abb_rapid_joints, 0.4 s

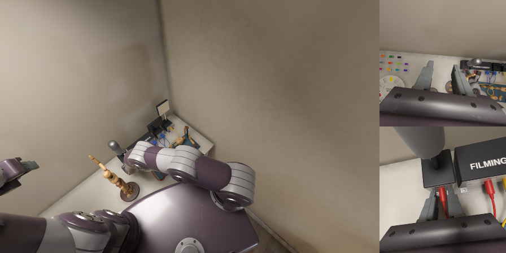R joints -52 79 17 61 50 -19 152, 454 226 45, 54 28 -80, 46 -89 0, 24. L joints 52 -12 10 129 41 27 117, 323 423 477, 54 22 -82, 38 -93 0, 40. Torso joints 820. Base. Camera 9 -22 925, 54 -20 -82, -34 -94 0
T_ROB_R: MoveAbsJ [-52.1,79.2,17.2,61.2,50.1,-19.1,151.6], vmax, fine, tool0;
T_ROB_R: g_MoveTo 23.6;
T_ROB_L: MoveAbsJ [52.3,-11.9,10.2,129.4,40.7,26.7,117.0], vmax, fine, tool0;
T_ROB_L: g_MoveTo 40.3;
Set_torso [819.7];
Set_base [0.0,0.0,0.0];

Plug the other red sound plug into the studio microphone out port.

T_ROB_R: MoveAbsJ [-52.5,65.2,23.6,72.5,46.0,-21.8,153.4], vmax, fine, tool0;
T_ROB_R: g_MoveTo 39.9;
T_ROB_L: MoveAbsJ [52.3,-12.0,10.1,129.4,40.7,26.6,117.1], vmax, fine, tool0;
Set_base [0.2,0.1,0.0];
